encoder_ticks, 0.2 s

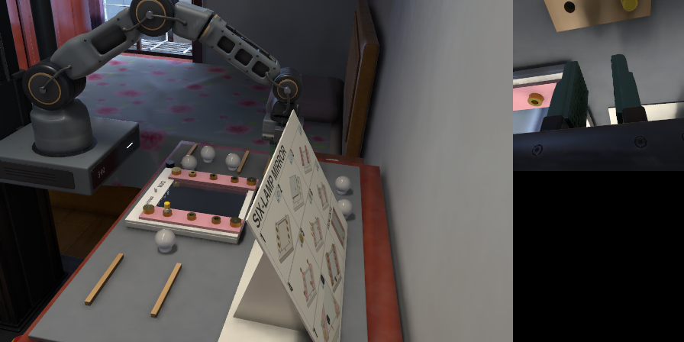R joints -7 48 74 0 59 97, 616 67 92, -1 -1 -100, 100 0 -1, 25. Torso joints 440. Base. Camera 716 -966 599, -13 87 -47, 98 18 6
1970,2596,2885,2045,2718,3149,25,440,0,0,2048

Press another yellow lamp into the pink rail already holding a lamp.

1943,2667,2772,2048,2757,3175,25,440,0,0,2048
